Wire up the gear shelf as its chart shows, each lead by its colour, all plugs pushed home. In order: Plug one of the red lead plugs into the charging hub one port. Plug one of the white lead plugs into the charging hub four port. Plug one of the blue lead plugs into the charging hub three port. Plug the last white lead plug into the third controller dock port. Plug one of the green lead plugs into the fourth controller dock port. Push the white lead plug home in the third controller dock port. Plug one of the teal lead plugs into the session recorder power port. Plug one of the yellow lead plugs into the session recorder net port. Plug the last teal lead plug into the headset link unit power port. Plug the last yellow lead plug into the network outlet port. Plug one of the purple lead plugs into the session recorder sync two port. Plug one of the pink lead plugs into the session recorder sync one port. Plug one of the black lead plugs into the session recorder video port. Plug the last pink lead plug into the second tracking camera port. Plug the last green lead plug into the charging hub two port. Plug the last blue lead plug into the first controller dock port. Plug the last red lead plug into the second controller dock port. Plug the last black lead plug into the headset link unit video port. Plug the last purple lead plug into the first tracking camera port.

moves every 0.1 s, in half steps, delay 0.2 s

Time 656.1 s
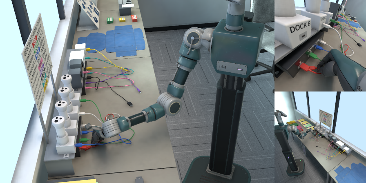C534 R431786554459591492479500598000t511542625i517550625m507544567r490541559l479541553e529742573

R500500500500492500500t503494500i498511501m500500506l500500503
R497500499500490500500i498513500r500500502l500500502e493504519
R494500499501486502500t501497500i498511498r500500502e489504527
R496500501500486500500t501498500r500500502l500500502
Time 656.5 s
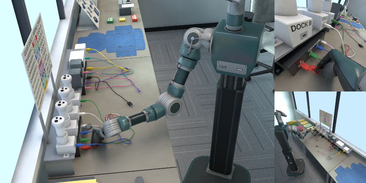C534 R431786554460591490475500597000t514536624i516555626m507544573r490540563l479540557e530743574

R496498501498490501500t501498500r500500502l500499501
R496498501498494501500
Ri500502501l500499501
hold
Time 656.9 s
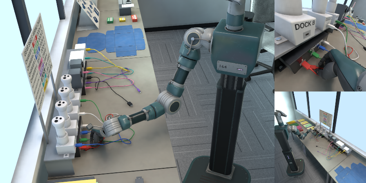C534 R430787553460591487467500594004t515534624i516562624m507544574r490540565l479539559e529744578

Ri500501502
R498498501i500500502
Rt500504500i500500501
Ri501495500
Rt500505500i501494500
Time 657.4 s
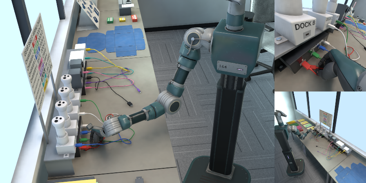C534 R430787553460591486467500594004t515534624i515562625m507544574r490540566l478539560e529744579

Rt500504500
Rt500504500i500495500
Rt500505500i501494499
R503500501t500503499i500496499
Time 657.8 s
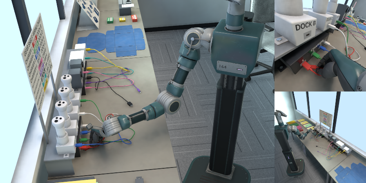C534 R429787554460591486467500594000t515538624i516556626m507544574r490540566l478539560e529744579

Rt501509497i502490497m500500498r500500499l501501498
Rm500500497r500500497
Rm500500497l501500497
Rm500500497l500500498
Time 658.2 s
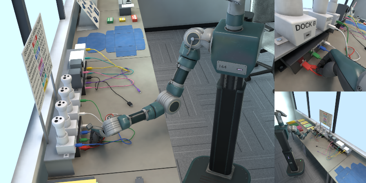C534 R429787554460591486467500594000t515539625i516554626m507544574r490540566l479539559e529744579

R500500500t501507498r500501498
Rt501508497i501492497m500500498l500501499
Rt501509497i501491496m500500498r499501498l500501498
R502500499t501510497i501490496
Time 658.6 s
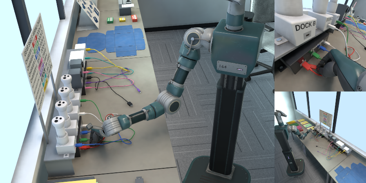C534 R429787554460591486467500594000t515542624i517551625m507544570r491540563l479539557e529744579

Rt501507498i501493498
hold
Rm500500501l500499501
Ri501492497
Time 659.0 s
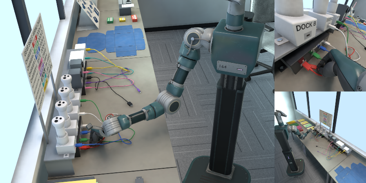C534 R429786553460591486467500594000t514542624i516552626m507544568r490541561l479541555e529744579

R503500501t502508498i501492497r500500501
R507500503
R514496503l501500500
R522490507
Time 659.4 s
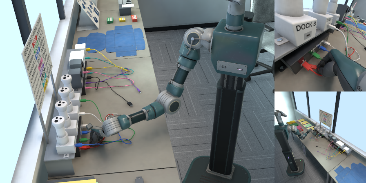C534 R429786554460591486467500594000t514542624i517551626m507544569r490541561l478540556e529744579

R528482510e509510528
R533474509t502509497i502491497e506512534
R530474509t502510496i502490496r500500499e508510523
R522478504t502511496i502488496m500500499l500500499
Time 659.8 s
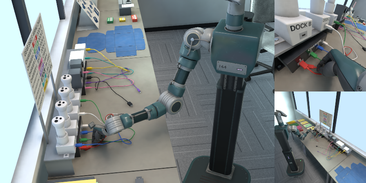C534 R433785554460591486466500594000t514542625i517552626m507544569r490541562l479540556e532746582

R516486502t502512496i501487495l500501499
Rt502513495i502486494m500500498r500501499l500501499
Rt502512496i502487495m500500497r500501498l500501498
R501498502t502504499i501496499m500500497r500501497
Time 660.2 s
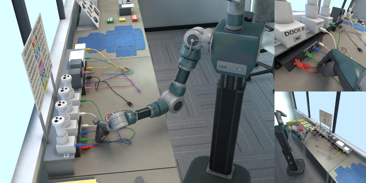C534 R437780556460591486466500594000t514542624i517552626m507544568r490541561l478540555e534748585

Rm500500499r500500498
R501492502500496500500t502502499i501497499r500499500
R499484506502490496500t501498499i500502500m500500503r500500502l501500502
R496476512504484495500t501492499i499509500m500500506r500497504l501497503
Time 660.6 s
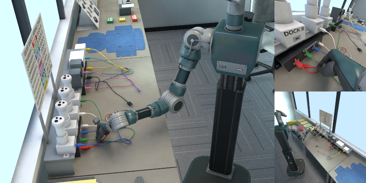C534 R438780556460591486466500594000t513541624i517552626m507544565r490542558l478541553e534748585

R494472513503482493500t501490499i499513500m500500506r500499506l501498504
R498476511501484494500i499511500m499500506l500499502
Ri499506500r500501503l500500502
R501494502t500499501r500500502l500500502
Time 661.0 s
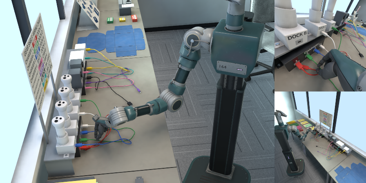C534 R437776557465592484457499590001t514535624i516557626m507544571r490540562l479539556e533748588

hold
Rr500500501
R502506499502498499500i499499500l500500501
R497524495502498496500t501506498i501494498m500500499r500500499
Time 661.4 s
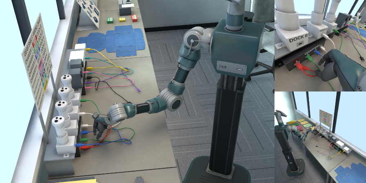C534 R436775558467593483454500589008t515530624i516563626m506544574r490540566l478539559e532748589

R493536490503500493500t500502500i500499500m501500500r499500500
R494538492t501505499i501495499r500500499
R498530497500500500500t501511497i501489497m500500497r500501498l501501498
R500522500t500499500i499502500m499500500r500500501l501500500
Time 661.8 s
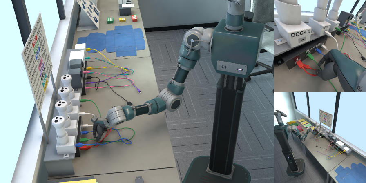C534 R435779557470594484453500588003t515534624i516559625m506544574r490540566l478539559e531747588

R500516500i499505501r500500501
R500512500m500500502l500500501
R500508500
hold
